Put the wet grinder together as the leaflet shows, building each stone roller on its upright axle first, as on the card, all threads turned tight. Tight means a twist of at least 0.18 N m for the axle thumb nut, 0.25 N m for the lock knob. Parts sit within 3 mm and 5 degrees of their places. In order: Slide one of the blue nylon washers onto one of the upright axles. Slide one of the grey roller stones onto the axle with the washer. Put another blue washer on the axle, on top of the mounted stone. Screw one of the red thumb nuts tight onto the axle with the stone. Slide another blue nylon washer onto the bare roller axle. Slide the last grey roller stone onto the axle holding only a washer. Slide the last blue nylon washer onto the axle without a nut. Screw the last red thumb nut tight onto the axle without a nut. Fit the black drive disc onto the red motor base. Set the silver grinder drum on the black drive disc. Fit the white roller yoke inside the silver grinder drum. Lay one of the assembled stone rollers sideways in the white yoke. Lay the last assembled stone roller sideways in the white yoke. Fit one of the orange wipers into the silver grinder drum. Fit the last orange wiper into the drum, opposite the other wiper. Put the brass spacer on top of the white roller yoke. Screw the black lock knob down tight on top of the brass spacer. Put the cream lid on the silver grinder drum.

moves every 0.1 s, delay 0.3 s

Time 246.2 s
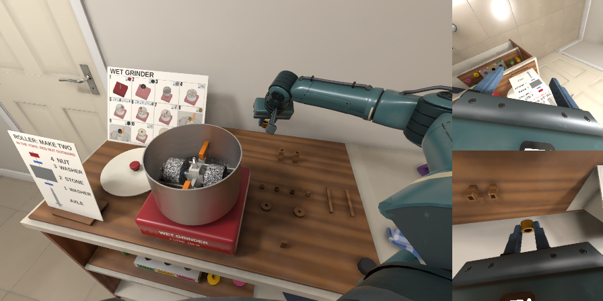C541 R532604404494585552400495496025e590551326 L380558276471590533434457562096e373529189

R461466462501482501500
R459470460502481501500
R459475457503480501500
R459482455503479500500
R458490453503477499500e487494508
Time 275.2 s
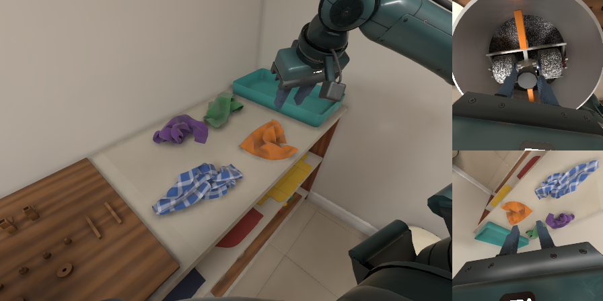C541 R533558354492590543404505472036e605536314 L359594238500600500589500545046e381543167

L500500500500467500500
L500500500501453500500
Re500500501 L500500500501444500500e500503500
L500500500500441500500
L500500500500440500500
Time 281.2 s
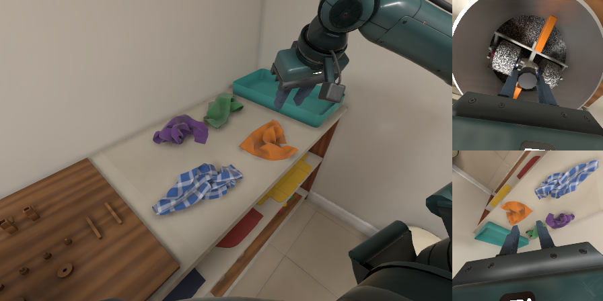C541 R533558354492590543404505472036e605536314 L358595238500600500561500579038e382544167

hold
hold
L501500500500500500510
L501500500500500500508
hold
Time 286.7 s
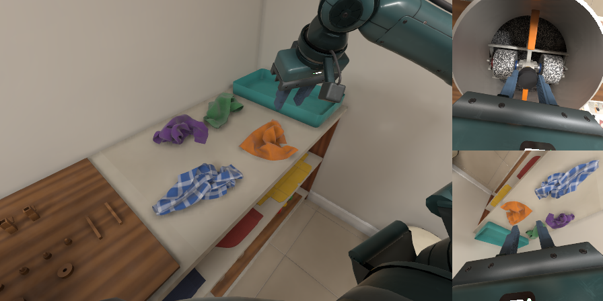C541 R533558354492590543404505472036e605536314 L359595238501600501418501443038e382544166

L501500500500561501500
L501500500500561501500e501504501
L501500500500560501500
L501500500500560501500
L501500500500561501500
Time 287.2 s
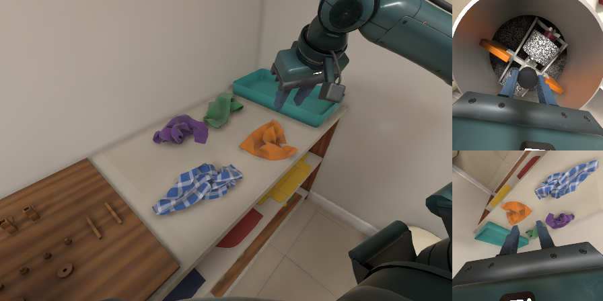C541 R533558354492590543404505472036e605536314 L359595238501600500411501546038e382544167

L501500500501561501500
L501500500501560501500
L501500500501560500500
L501500500501561500500e502503499
L501500500500558500500
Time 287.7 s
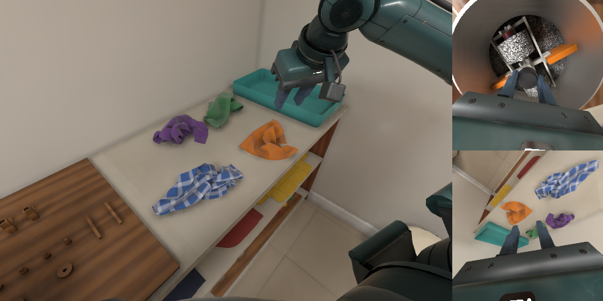C541 R533558354492590543404505472036e605536314 L358595238501600500500500600038e382544167

L501500500500543500500
L501500500500526500500
L501500500500511500500
hold
hold
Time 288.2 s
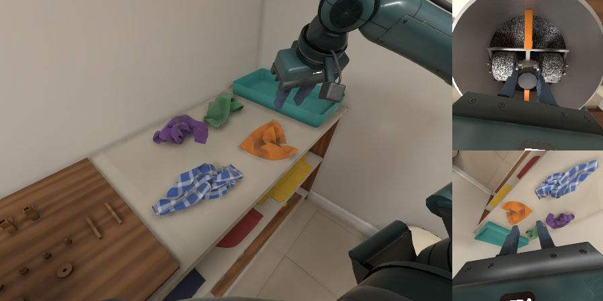C541 R533558354492590543404505472036e605536314 L358595238500600500584500554038e382544167

L501500500500500500510
L501500500500500500508
hold
hold
L499500500501497500500
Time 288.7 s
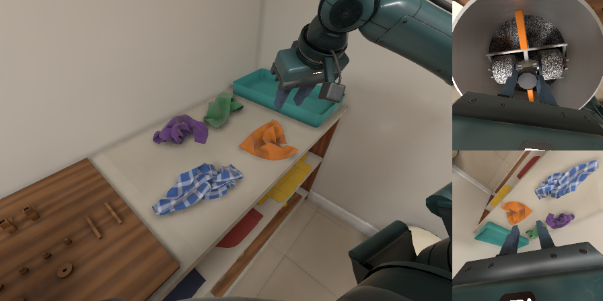C541 R533558354492590543404505472036e605536314 L359596238500600500589500545040e382544167

L500500500501483500500
L500499500500467500500
L500500500500453500500
L500500500500444500500
L500500500500440500500e501504501
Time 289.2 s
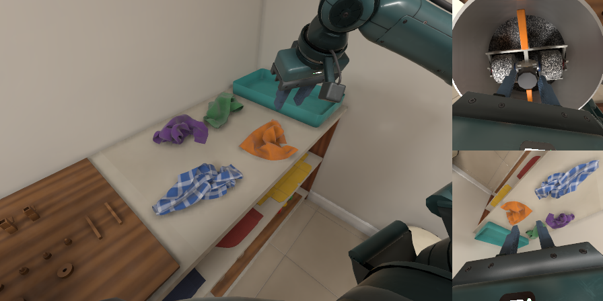C541 R533558354492590543404505472036e605536314 L359596238500600501584500554046e382544166

L500500500500439499500
L500500500500439499500
L500500500500439500500
L500500500500439500500
L500500500500439500500
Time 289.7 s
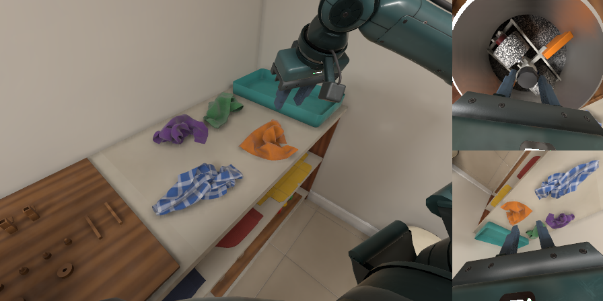C541 R533558354492590543404505472036e605536314 L359595238500600500502500600046e382544167

L500500500500438500500
L500500500500438500500e501502500
L500500500500439500500
L500500500500440500500
L500500500500439500500
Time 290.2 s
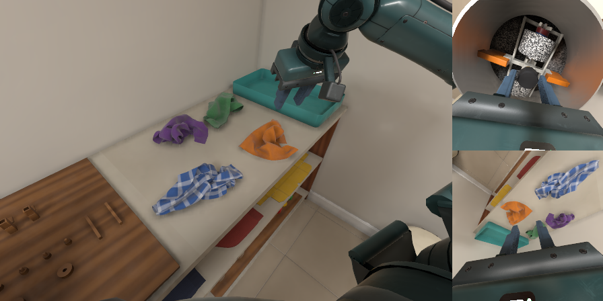C541 R533558354492590543404505472036e605536314 L359595238500600500412500547046e382543166

L500500500500439500500
L500500500500439499500e501502500
L500500500501439500500
L500500500501439500500
L500500500500442500500
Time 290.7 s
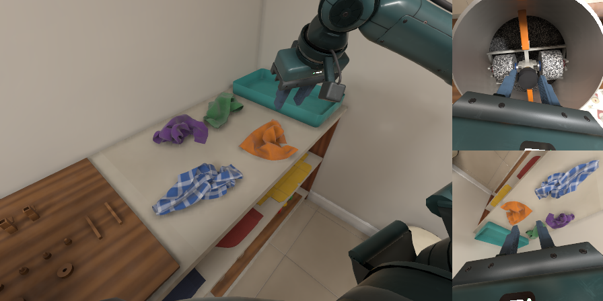C541 R533558354492590543404505472036e605536314 L359595238500600500419500442046e382543167

L500500500500456500500
L500500500500474500460
L500500500500489500460
L500500500500496500460
L500500500500500500490
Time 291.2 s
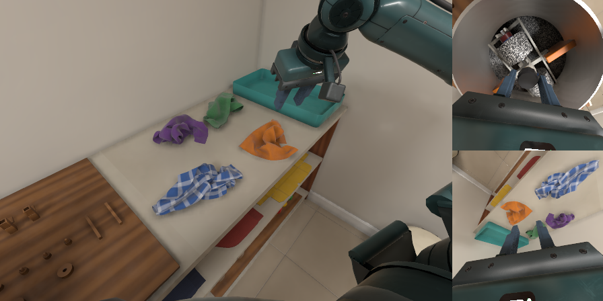C541 R533558354492590543404505472036e605536314 L359595238500600500506500400046e382544166

L500500500500503500490
L500500500500517500490e501503500
L500500500500533500500
L500500500500544500500
L500500500500549500500
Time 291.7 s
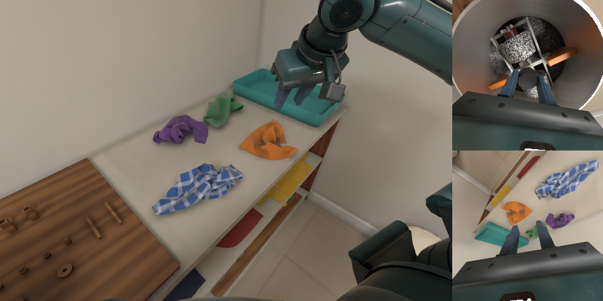C541 R533558354492590543404505472036e605536314 L359595238500600500515500401038e382544166

L500500500500551500500
L500500500500551500500
L500500501500551500500e500503502
L500500501500552500500
L500500501500552500500
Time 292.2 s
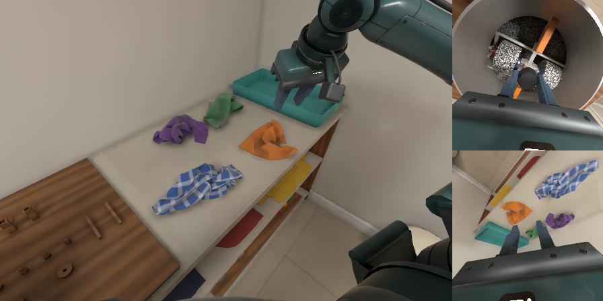C541 R533558354492590543404505472036e605536314 L359596238500600501443501418038e382544166

L500500501500551500500
L501500501500551501500
L501500501500552501500
L501500501500552501500
L501500501500550501500
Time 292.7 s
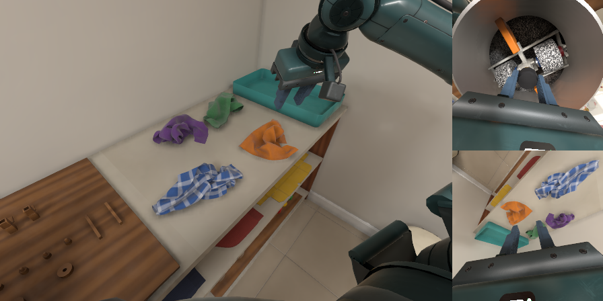C541 R533558354492590543404505472036e605536314 L358595238501600500400501497038e382544167

L501500501500538501500e501503501
L501500501500524501500
L501500501500511500500
L501500501500504500500
hold
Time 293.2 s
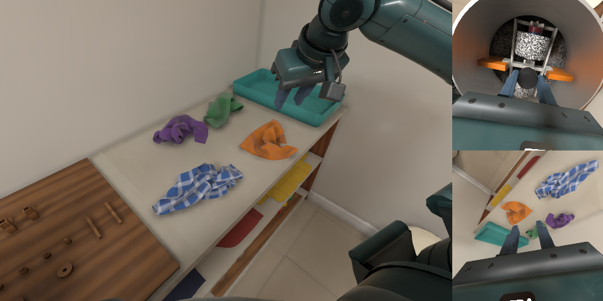C541 R533558354492590543404505472036e605536314 L358595238501600500432501573038e382544167

hold
L501500501501508500500
L501500501501515500500
L501500501500515500500
L501500501500510500500
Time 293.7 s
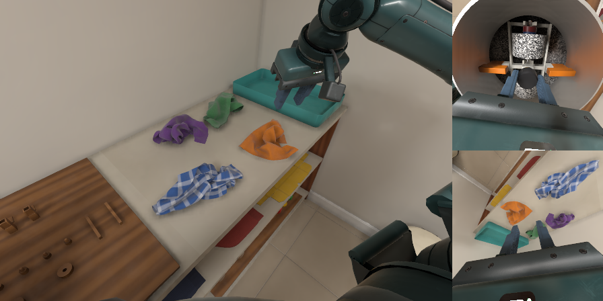C541 R533558354492590543404505472036e605536314 L358595238501600500440501580038e382544167

L502500501500506500500
hold
hold
L501500500501508500500
L501500500501515500500
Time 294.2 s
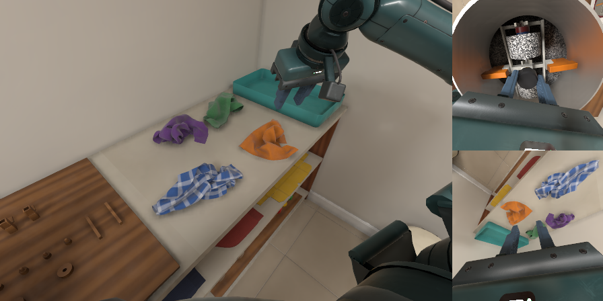C541 R533558354492590543404505472036e605536314 L358595238501600500455501589038e382544167

L502500501500515500500
L502500501500511500500
L502500500500507500500
hold
L501500500
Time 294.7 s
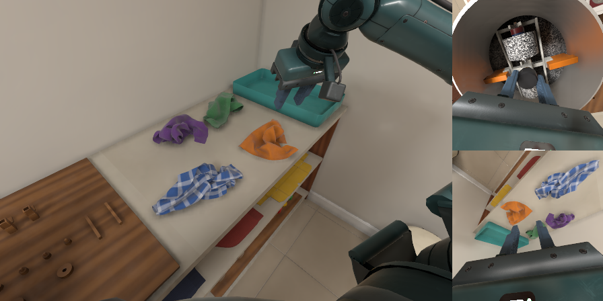C541 R533558354492590543404505472036e605536314 L358595238500600500468500595038e382544167

hold
L501500500500503500500
L501500500500509500500
L501500500500515500500
L501500500500515500500
L500500500500511500500
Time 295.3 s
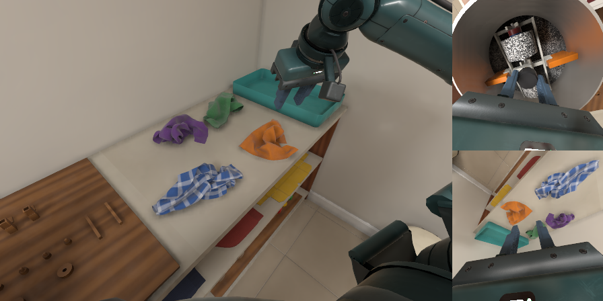C541 R533558354492590543404505472036e605536314 L358595238500600500473500596038e382544167

L500500500500506500500
hold
hold
L500500500500508500500
L500500500500515500500
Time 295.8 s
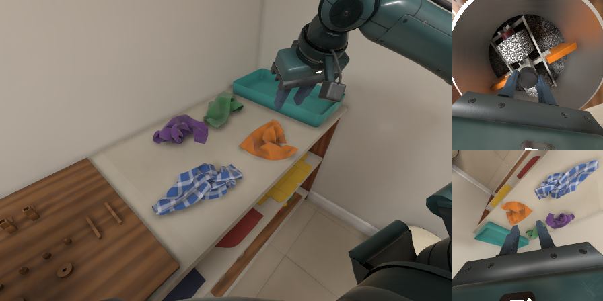C541 R533558354492590543404505472036e605536314 L359595238500600500492500600037e382543167

L500500500500515500500
L500500500500512500500
hold
hold
hold
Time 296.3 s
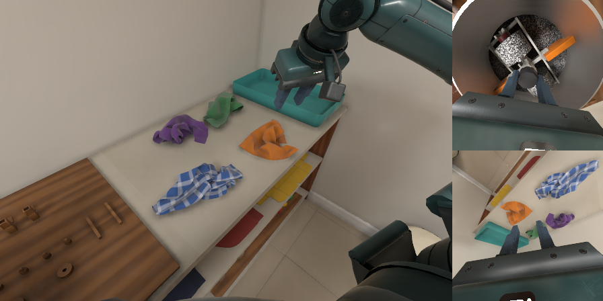C541 R533558354492590543404505472036e605536314 L359595238500600500506500600036e382543167

L500500500500503500510
hold
hold
hold
L500499500
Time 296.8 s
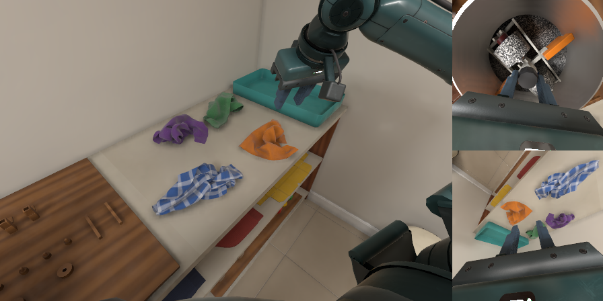C541 R533558354492590543404505472036e605536314 L359595238500600500511500599042e382543167

L500498500
L499493500
L498486499500499500500
L491480497501497501500
L480475493501494502500
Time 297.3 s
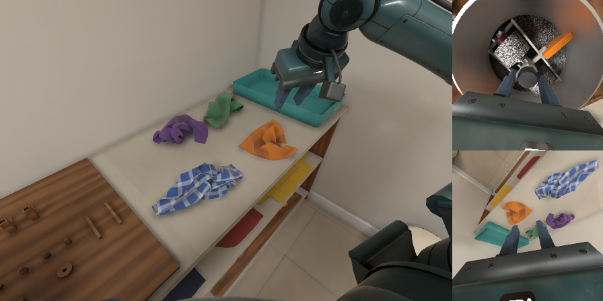C541 R533558354492590543404505472036e605536314 L359595238500600500513500599046e382543167

Re500500501 L467475488502490504500e500503500
L455480483502485505500e500503500
L447490478502482505500e499501502
L445500476501482504500e498499503
L447512477500484504500
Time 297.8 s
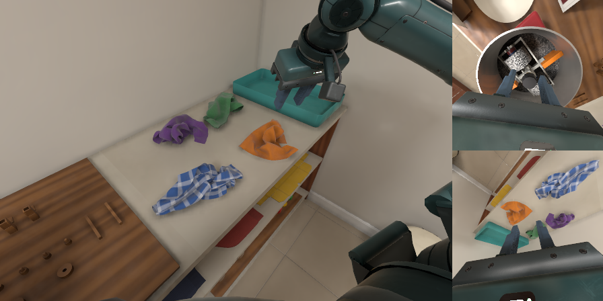C541 R533558354492590543404505472036e605536314 L348584234496600502502498600046e382544167

L451525477500486504500
L457537477499489504500
L462544478498492504500
L466549479497495505500
L469552480497497505500
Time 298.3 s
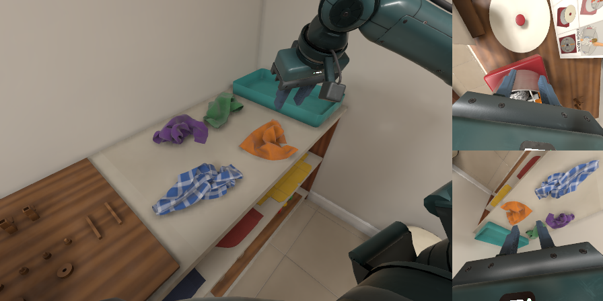C541 R533558354492590543404505472036e605537314 L321589221489599501473496596046e380543168

L471554480496499506508
L473554479496500507500
L476551480497501508500
L479546483497502508500
L484536488497503506500
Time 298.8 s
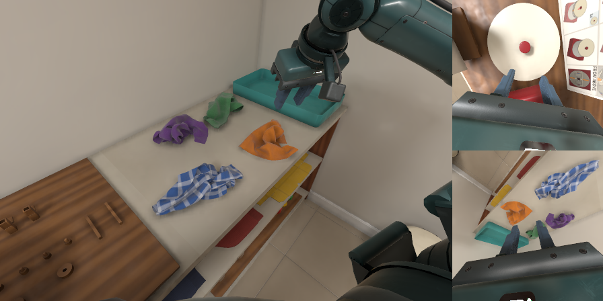C541 R533558354492590543404505472036e605537314 L305615210481598494466499594054e377542174

L491522493498502504500
L496511497
L499504499500501501500
hold
hold
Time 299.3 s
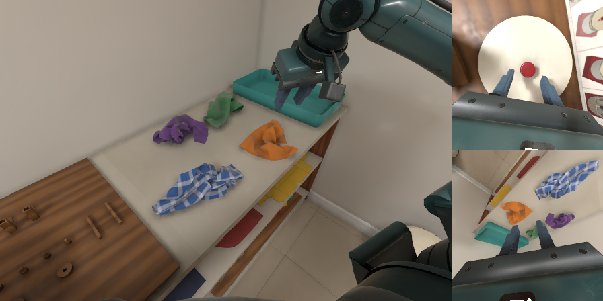C541 R533558354492590543404505472036e605537314 L296632203471595490469500595054e374545183

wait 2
L499502500
L497505499
L496510498
L495515498
L494515498
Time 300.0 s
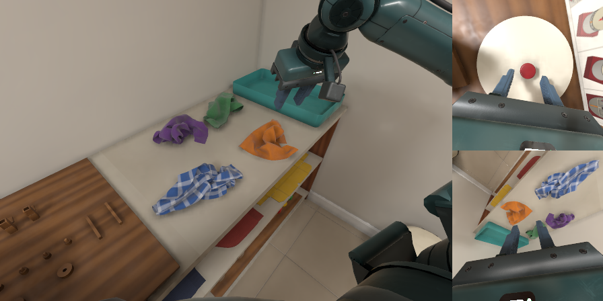C541 R533558354492590543404505472036e605537314 L296633203470595491470500595054e373545184

L495513499
L497509499
L499505499
L500502500
hold
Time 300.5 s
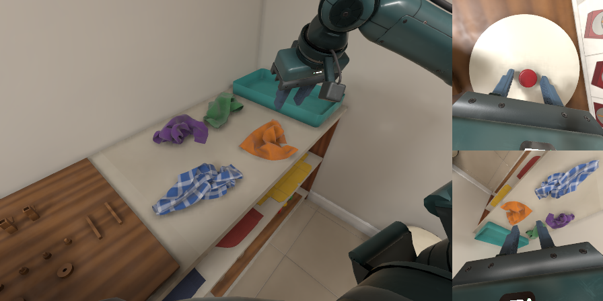C541 R533558354492590543404505472036e605537314 L293640202470595490470500595054e372549191

L500500500500499500460
L500500500500499500460
L500500500500500500460
L500500500500500500460
L500500499500500500465
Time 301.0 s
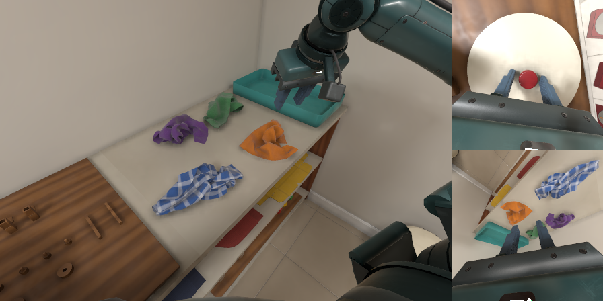C541 R533558354492590543404505472036e605537314 L293641202470595490469500595046e372550192

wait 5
L500500499
hold
hold
L500498499
L500495499
L500485499503497500500
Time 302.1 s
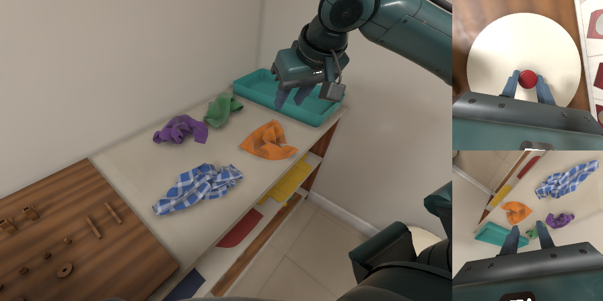C541 R533558354492590543404505472036e605537314 L293641202470595490469500595034e372550192

L501474499506493498500
L503458496511488496500
L505447496515485494500
L509440496516485493500
L512438498516488493500
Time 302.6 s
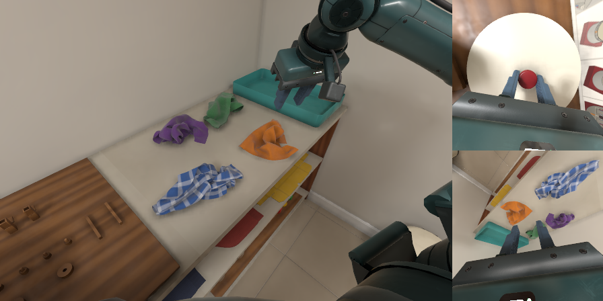C541 R533558354492590543404505472036e605537314 L293633201473596494463495593034e373547187

L516438501514494494500
L520440504512501495500e515502475
L525445511508509497500e514506479
L530450517505517500500
L537458523501525504500
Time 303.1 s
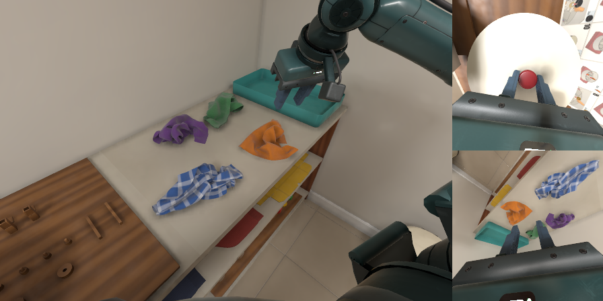C541 R533558354492590543404505472036e605536314 L300602200483597516444477580034e379542170

L543467528497531507500
L547475532495534509500
L550482535494535510500e510506489
L552487535493535510500
L552491536493534510500
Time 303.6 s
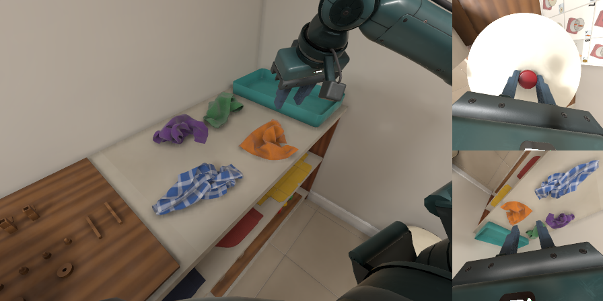C541 R533558354492590543404505472036e605536315 L318580211487596525480473594034e386544160

L552496536493533510500
L552500535494531510500
L546506530494528510500
L538510524495524508500e498501502
L525510515496516505500
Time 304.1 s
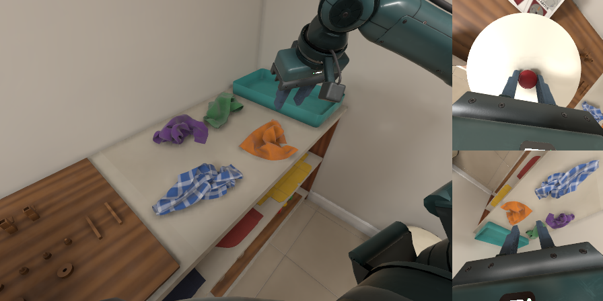C541 R533558354492590543404505472036e605537314 L344575229482596522541487590034e390545156

L513506508498509503500
L505503504
hold
hold
hold
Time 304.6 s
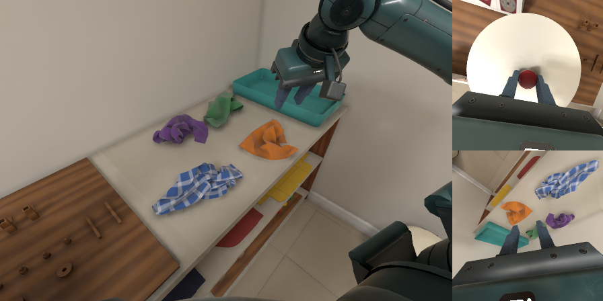C541 R533557354492590543404505472036e605536314 L358578238478595521567499574034e389545156

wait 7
L500501501
L500504501
L500507501
L501509500
L501510500
L500509499499500500500
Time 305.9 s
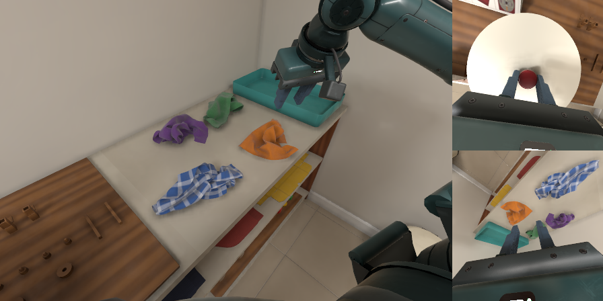C541 R533558354492590543404505472036e605536314 L358580238478595521567499574034e389544157

L500505500
L500503500
hold
hold
hold
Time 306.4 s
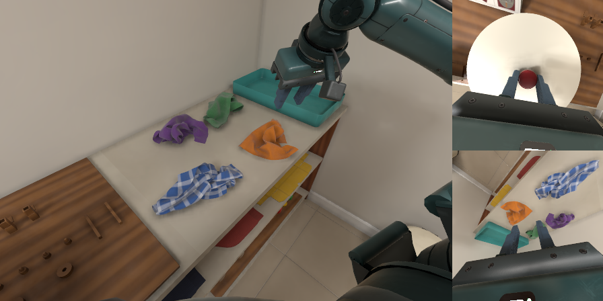C541 R533558354492590543404505472036e605536314 L358584238478595520567500574034e390544156

L500500500500500500517
hold
hold
hold
hold
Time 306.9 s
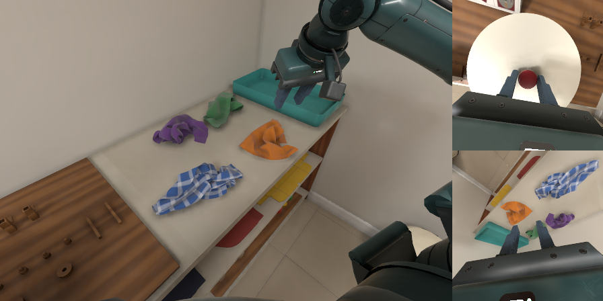C541 R533558354492590543404505472036e605536314 L358584238478595521567499574044e390544156

L500499500
L500496500
L501489501500501500500
L502483504500502500500
L507476512500505502500
L513472522499509504500
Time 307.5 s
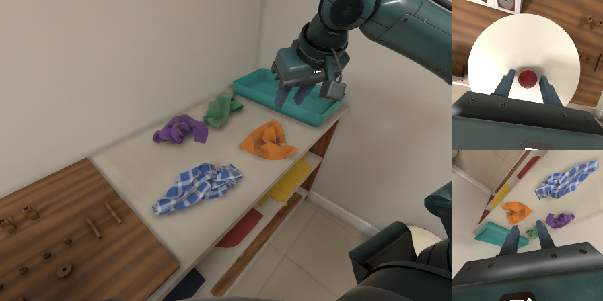C541 R533558354492590543404505472036e605536314 L358583238478595521567499574051e390544156

L520472535499514506500
L526473545499518507500
L529475550498519508500
L530477550498519509500
L529480546499518508500e483483548
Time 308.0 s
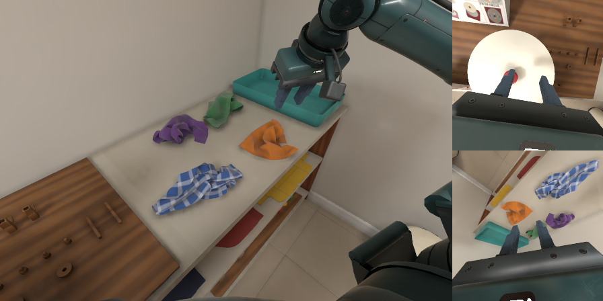C541 R533558354492590543404505472036e605536315 L364570250475594524578505562051e383542164

L525483539500515507500
L516488526500509505500
L508495514500505502500
L503498505
hold
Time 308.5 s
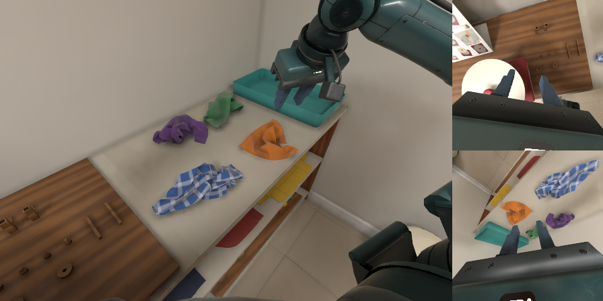C541 R533558354492590543404505472036e605536314 L379559273470591530592518535051e372535188

hold
hold
hold
hold
hold
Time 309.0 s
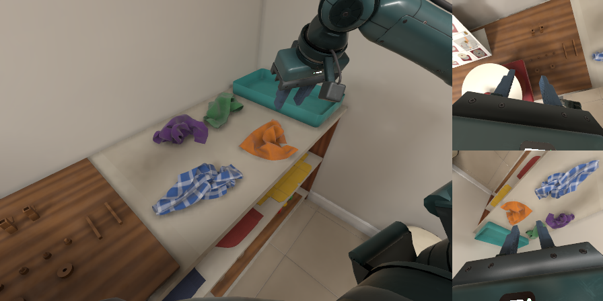C541 R533558354492590543404505472036e605537314 L380558275471591530593519533051e371533193

hold
hold
hold
hold
hold
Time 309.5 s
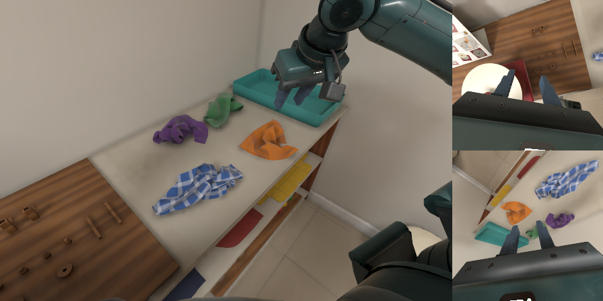C541 R533558354492590543404505472036e605537314 L380558275471591531593519533051e371533192

done
